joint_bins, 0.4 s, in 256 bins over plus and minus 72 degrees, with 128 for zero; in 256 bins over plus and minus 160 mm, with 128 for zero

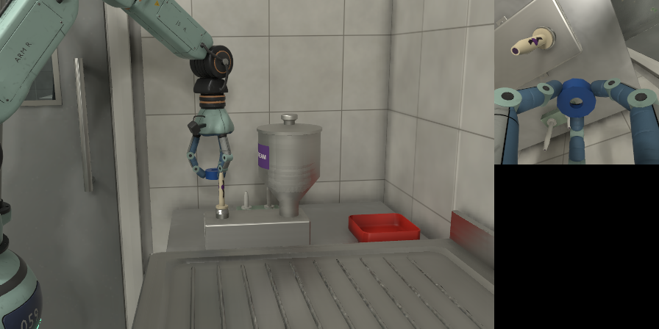R joints -41 24 96 -6 55 -82, 377 333 147, 0 0 -100, -60 80 0, 37, tips 0 -27 145, 22 13 146, -23 14 145. Torso joints 278. Base. Camera 459 -824 412, 0 98 -21, 100 0 -1

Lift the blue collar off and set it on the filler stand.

121 145 124 126 115 164 39 128 128 128 128 128 128 128 128 128 128 128 128 128
